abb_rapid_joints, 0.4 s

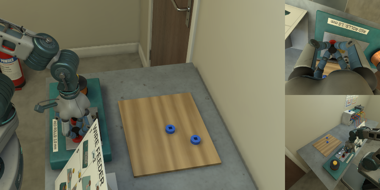R joints -66 80 -11 137 0 54 -73, 362 93 107, 0 0 -100, 52 86 0, 21, tips 0 -21 158, 21 0 157, 0 20 158, -20 0 158. Torso joints 582. Base. Camera 397 -698 959, 17 72 -67, 98 -21 2
MoveAbsJ [-65.5,79.8,-10.5,136.8,-0.3,53.6,-73.0], vmax, fine, tool0;
g_MoveTo 21.5;
Set_thumb [0.0,-20.6,157.7];
Set_index [20.8,0.0,156.8];
Set_middle [0.0,19.8,157.9];
Set_ring [-20.0,0.0,157.6];
Set_torso [582.4];
Set_base [0.0,0.0,0.0];

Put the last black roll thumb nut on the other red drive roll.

MoveAbsJ [-65.5,79.9,-10.3,137.2,-0.2,53.0,-73.0], vmax, fine, tool0;
g_MoveTo 6.4;
Set_thumb [0.0,-12.3,154.4];
Set_index [10.4,0.0,151.7];
Set_middle [-1.0,5.6,150.9];
Set_ring [-6.8,0.0,151.5];
Set_base [0.2,0.0,0.0];
